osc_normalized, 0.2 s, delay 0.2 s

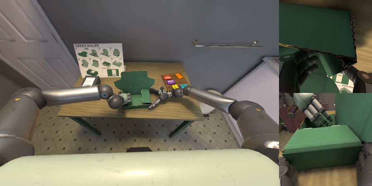R 538 -86 837, 0 96 -27, 100 0 0, 126, tips 0 -85 140, 23 80 143, 0 76 146, -23 73 147. L 540 103 845, 63 -8 -77, -4 99 -13, 38, tips 0 31 144, 23 -24 146, 0 -25 146, -23 -24 146. Base. Camera 128 -3 1460, 59 -2 -80, -3 -100 0

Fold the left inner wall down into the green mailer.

[0.000, 0.000, 0.000, 0.000, 0.000, 0.000, -0.94, 0.000, 0.036, 0.014, 0.000, -0.060, 0.016, 0.000, -0.017, 0.007, 0.000, -0.020, 0.007, -0.002, 0.006, -0.011, 0.071, -0.063, -0.004, 0.62, 0.000, -0.019, -0.002, 0.000, 0.025, -0.001, 0.000, 0.010, 0.000, 0.000, 0.018, 0.002, 0.000, 0.000, 0.000]
